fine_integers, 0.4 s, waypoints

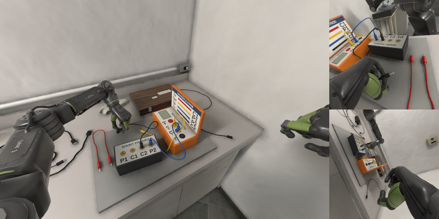R 387 -198 1190, 47 12 -87, 26 93 27, 14, tips 17 27 106, 17 68 108, 6 44 74, -10 40 66, -21 39 60. L 442 379 946, -34 2 -94, 8 100 -1, 0, tips 18 -36 106, 19 -57 108, 7 -44 65, -10 -42 58, -22 -41 53. Base. Camera 106 29 1439, 73 26 -63, 33 -94 0
38739,-19761,119039,4363,26243,2847,1379,1728,2679,10633,1717,6763,10753,629,4352,7395,-960,4009,6627,-2106,3887,5964,44221,37906,94626,-1141,-27922,-87,0,1844,-3598,10608,1883,-5674,10778,657,-4386,6461,-993,-4234,5756,-2168,-4060,5260,0,0,0

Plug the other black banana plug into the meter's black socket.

38525,-19701,119115,4362,26223,2840,1397,1705,2647,10671,1683,6739,10749,629,4380,7333,-965,4008,6546,-2083,3881,5967,46794,34070,102261,2068,-31940,3038,0,2034,-5580,9264,2267,-3724,9435,658,-4488,6288,-998,-4281,5645,-2171,-4162,5140,9,3,2
